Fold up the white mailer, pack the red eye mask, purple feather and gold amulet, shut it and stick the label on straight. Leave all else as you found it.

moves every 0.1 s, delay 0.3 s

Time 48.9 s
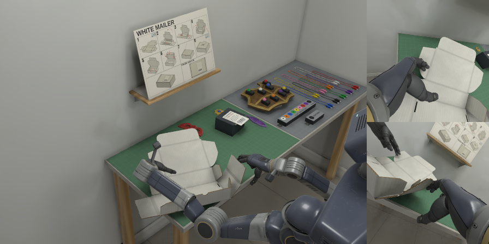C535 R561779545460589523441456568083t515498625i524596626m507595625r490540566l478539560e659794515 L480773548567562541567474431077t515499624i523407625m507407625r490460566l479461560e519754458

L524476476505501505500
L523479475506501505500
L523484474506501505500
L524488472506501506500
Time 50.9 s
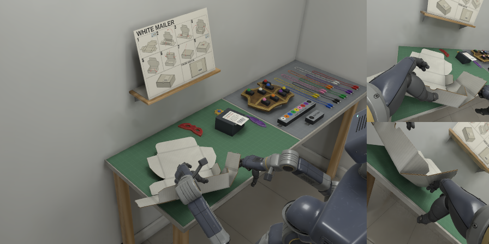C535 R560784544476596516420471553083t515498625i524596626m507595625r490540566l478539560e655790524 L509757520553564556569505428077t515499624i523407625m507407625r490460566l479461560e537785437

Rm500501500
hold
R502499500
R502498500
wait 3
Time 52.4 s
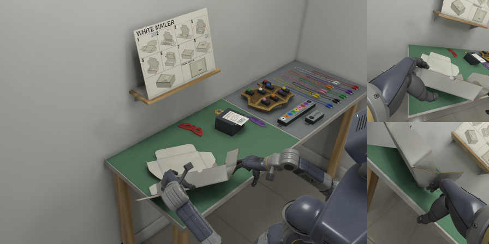C535 R560784543475596515419471551084t515498625i524596626m507596625r490540566l478539560e656790524 L495757510552566555573500431077t515499624i523407625m507407625r490460566l479461560e532781433

L520510486491521516500
L522508492493522517500
L524506497495523519500e495496493
L527505501496525521500e493493488
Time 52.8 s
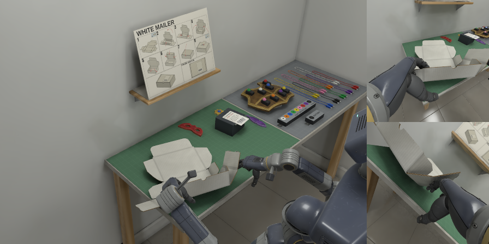C535 R560784543476596515419471551084t515498625i524596626m507596625r490540566l478539560e656790524 L499762499549581532552502414077t515499624i523407625m507407625r490460566l479461560e529778429

L529504505497527522500e491490487
Ri500500499 L530504508498527522500e492492495
L529505510498526519500e495495504
L528505514499524516500e496496510
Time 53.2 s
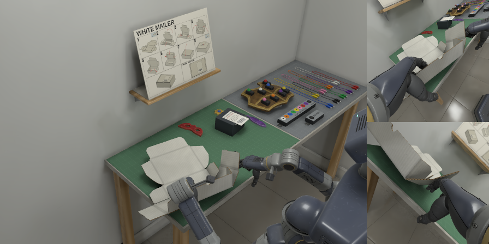C535 R560784543475596515419471551084t515498625i524596626m507596625r490540566l478539560e656790524 L509766498529595510516506401077t515499624i523407625m507407625r490460566l479461560e527777426

Ri500501500 L525505519500521511500
L524505524500518506500
L526506532500519502500
L527510538500520500500
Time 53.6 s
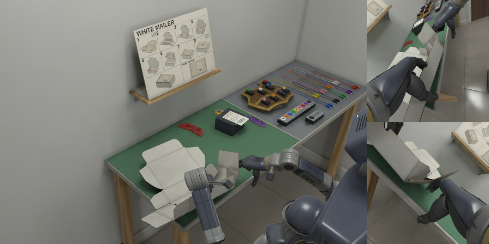C535 R560784543476596515419471551083t515498625i524595625m507596625r490540566l478539560e656791524 L520769502504600502476503403077t515499624i523407625m507407625r490460566l479461560e524774426

L521521533500517500500
L514532524500513500500
R501499499 L507541514501509500500
L502543507501505500500e513514494
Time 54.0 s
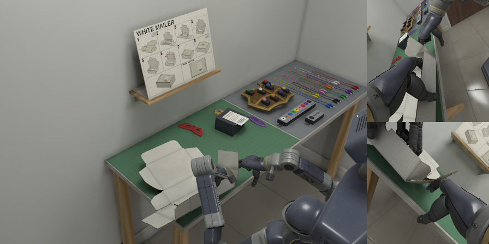C535 R560784543475596515419471551084t515498625i524596625m507596625r490540566l478539560e656791524 L531773517501600501448501414077t515499624i523407625m507407625r490460566l479461560e523771437

L500535503501502500500
L500524501
L501518500t499500501i501500501
R502500500500498500500 L501515499
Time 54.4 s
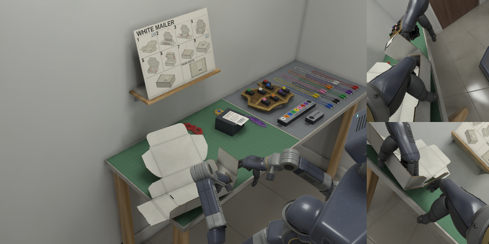C535 R560784543475596515419471551084t515498625i524596625m507596625r490540566l478539560e656790524 L533791523501600501439501421078t516500624i523407625m507407625r490460566l479461560e527776439

R508502499501487501500 L501514499498501501500m500498501
R513503498501476503500e525506494 L501514499i501500500
R514503499500472503500e525504497 Lm499499502
R512502501500472502500e518499503
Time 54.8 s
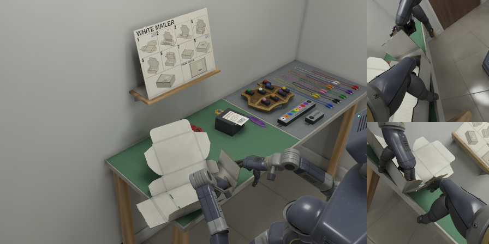C535 R561784543475596514417471547084t515498625i524596625m507596625r490540566l478539560e657790524 L533795523502600505439505421078t515500625i523407625m507407624r490460566l479461560e531779437

R508501503500470501500e512491517 Lm499498502
R503501507501468500500 Lt499498499
R499501509501468499500
R496500509502468498500
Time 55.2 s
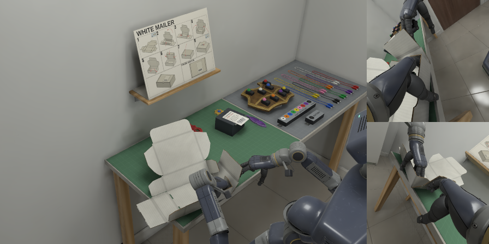C535 R567785542467595503406467509084t515498625i524596625m507596625r490540566l478539560e666792522 L533795523502600505438505422078t515501625i523407625m506408624r490460566l479461560e531779437

R494499507506471498500 Lm499497503
R493499505509475499500 Li502500501
R493501503513481500500 Lm499496503
R494503501518486502500 Lt499498501i502499500
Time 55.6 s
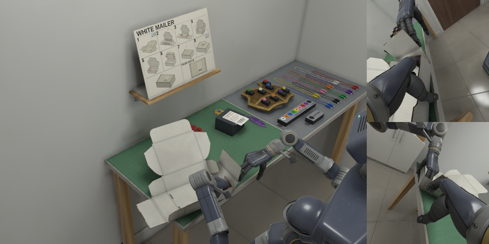C535 R566785546471595491412470463084t515498625i524596625m507596626r490540566l478539560e666783536 L533795523502600506438506422078t515500624i523407625m506408624r490460566l479461560e531780436

R497505498523493506500
R498506496525499509500e513511490 Lm499495503
R499504497516501506500
R500501499505500502500 Lt500499500
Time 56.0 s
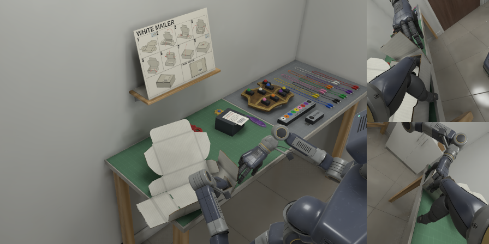C535 R564786547471595507425482436084t515498625i524596625m507596626r490540566l478539560e660776544 L533795523502600506438506422077t515500624i524407626m507408625r490460566l479461560e531780436

Rm499501499 Lm499494503
hold
hold
Lm499493503
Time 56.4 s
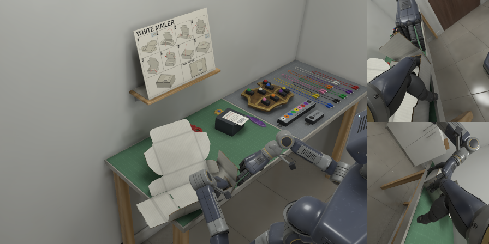C535 R563787547464590525426489433083t515498625i524596625m507596626r490540566l478539560e664779541 L533795523502600506438506422077t515499624i524407626m507408625r490460566l479461560e531780436

R499500500m500501500
R498501501
R499501501 Lm499492503
hold
Li500500499m498492503
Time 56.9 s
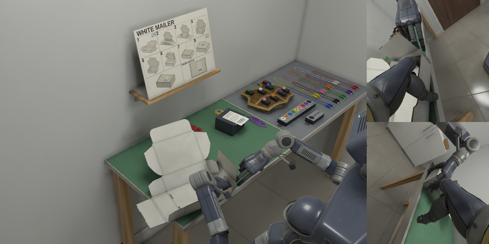C535 R563787547464590525427489433083t515498625i524596625m506595625r490540566l478539560e664779541 L533795523502600506438506422077t515499624i524407626m507408625r490460566l479461560e531780436

Rm500501501
Rt502514500i497487501m498500501 Lm498491503
Rt504529500i498482501m498500500 Li500500501
Rt504532500i501491502m498496499 Lt501500500
Rt503526500i501492502m499484500
Ri501492501m499489502 Lm499490502
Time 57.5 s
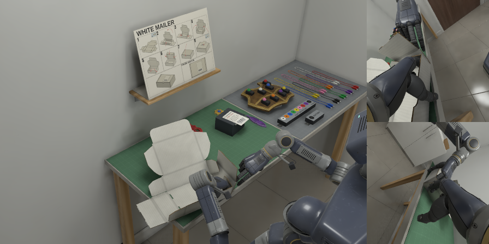C535 R563787547464590525426489433071t516506625i522588626m505596626r490540566l478539560e664779541 L533795523502600506438506422077t515499624i524407625m506408625r490460566l479461560e531780436

Ri499488500m498492503
Ri499487499m497492502
Ri499488499m497491502 Lt501501500i501501500
Ri499488498m499491502
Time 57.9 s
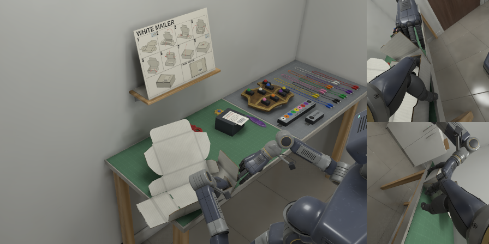C535 R563787547464590525427489433028t520536625i523575628m503583627r490540566l478539560e664779541 L533795523502600506438506422077t515499624i524406626m506408625r490460566l479461560e531780436

Ri499489498m502492502 Lm499490502
Rm504490500 Lm499489502
Rm504486497
Rm502484495 Lm498489502
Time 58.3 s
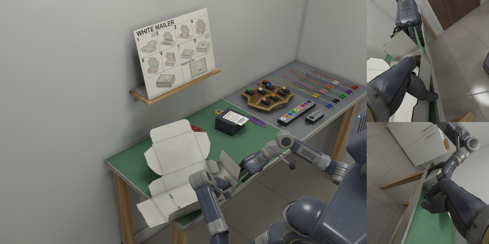C535 R563787547464590525426489433014t520538625i521560626m501573630r490540566l478539560e664779541 L533795523502600506438506422077t515499624i524406626m506407625r490460566l479461560e531780436

R499500500502500497500t495506499i503496500m502487496
R499501500508500492500t496510496i502496498m501493496r500500499l501500499 Lt500501500
R498503499513500487500t499524490i499489495m500490494r500500497l501500498 Lt500501500m498488502
R498503498514500485500t503531484i496485493m499487492l501500497
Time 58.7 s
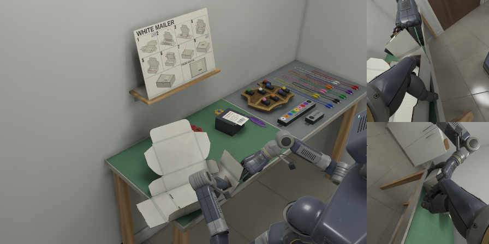C535 R563787547465590525426490433002t520538625i521554625m505555626r490540566l478539560e664779541 L533795523502600506438506422077t515499624i524406626m506407625r490460566l479461560e531780436

R498502499511500488500t502521491i497489496m499491496r500500497 Li500502499
R500500501t501510496i500492498m500497499r500500497l501501497 Lt500501500
R501498502500500500500t500501499i503496499m500501501r500500497
R501497502498500502500t500499500i501498499m501502501r500500497l500500498
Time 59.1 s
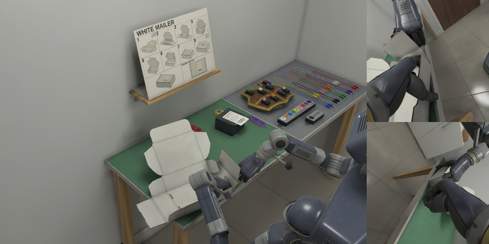C535 R563788547482589541427516433000t515546623i520554625m505549623r490540563l479539557e658772547 L533795523502600506438506422078t515500624i524406625m506407625r490460566l479461560e531780436

R501497502498500502500r500501497l500500498 Li500501501m499487502
R501498501498500502500r499501499l500501499
R501498501498500502500t499501499r499501500l500501500 Li501501501
R501498502498500502500l500500501
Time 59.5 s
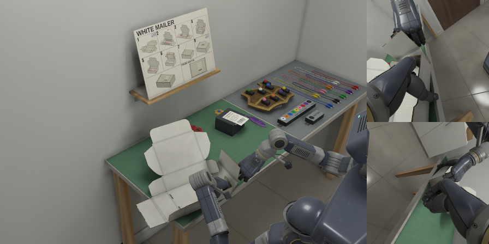C535 R563787547483589542427517434000t516544623i524553625m506550624r491540560l479540554e656770549 L533795523502600506438506422078t515500624i524407624m506407625r490460566l479461560e531780436

R501498502498500502500r500501501
Rr500500501
hold
hold
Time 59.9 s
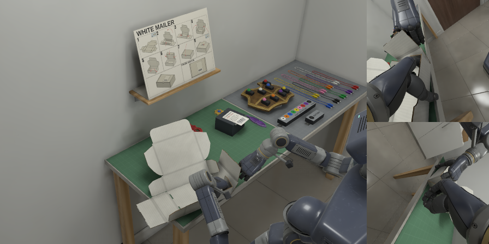C535 R563786548480590539427513433000t516543623i524553625m506551624r490541559l479540554e658771548 L533795523502600506438506422078t515500624i524407625m506407625r490460566l479461560e531780436

R499502502488501495500 Lm498486502
R499503504476501490500t499502500
R498504505472501489500i500498500
R498505505474501490500
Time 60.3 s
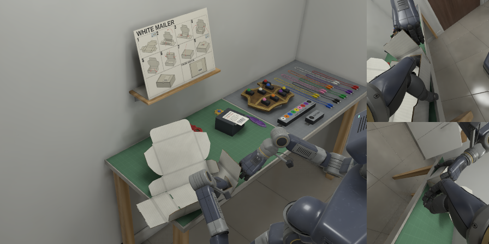C535 R563786547480591536427511433000t516543623i524553625m506551624r490541560l479540554e658771548 L533795523502600506438506422078t515500624i524407625m506407625r490460566l479461560e531780436

R499507503484500493500 Li500502500m498486501
R499508501495500496500
R499509500i499498499e500499501
R500509500
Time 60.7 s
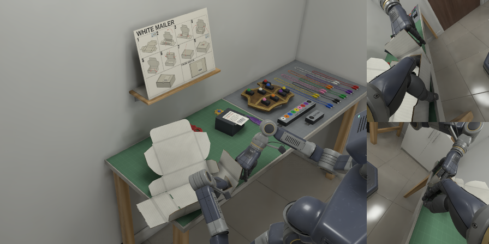C535 R563788548495600499426496433000t516543623i524553626m506551624r490541560l479540554e651767550 L533795523502600506438506422078t515500624i524406625m506407625r490460566l479461560e531780436

R500509501i499498499 Lt500500499
R500509501
R500506500
Lt499499500
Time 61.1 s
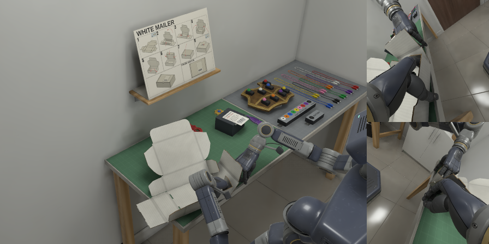C535 R563792547497600497426496433000t516543624i524552626m506551624r490541560l479540554e650767550 L533795523502600506438506422078t515500624i524407625m506407625r490460566l479461560e531780436

Lt499499501
hold
Li501502501
R499502502
R498504503
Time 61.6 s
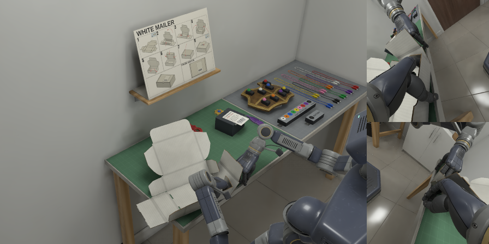C535 R563794547497600497426496433000t516543624i524552625m506551624r490541560l479540554e650768549 L533795523502600506438506422078t515500624i524406625m506406625r490460566l479461560e531780436

R497505504
R498505504
R501503500
R504502497 Li501503500
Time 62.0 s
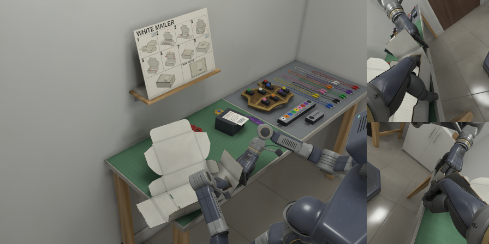C535 R563794548497600497426496433000t516543624i524552625m506551624r490541560l479540554e650768549 L533795523502600506438506422078t515500624i524406626m506406625r490460566l479461560e531780436

R505502496 Lt499500500
R505502495
hold
R501500500
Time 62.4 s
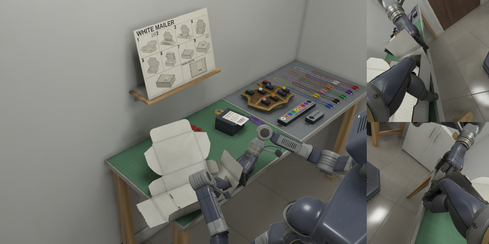C535 R563795548497600497426496433000t516543624i524552625m506550624r490541560l479540554e650769549 L533795523502600506438506422078t515500625i524406626m506406625r490460566l479461560e531780436

Lm498487502
hold
Rm500499500 Li500503500
Lt499500500
R506495502t499498500i500502500m500504501r500500501l500500501 L501508499496496501500
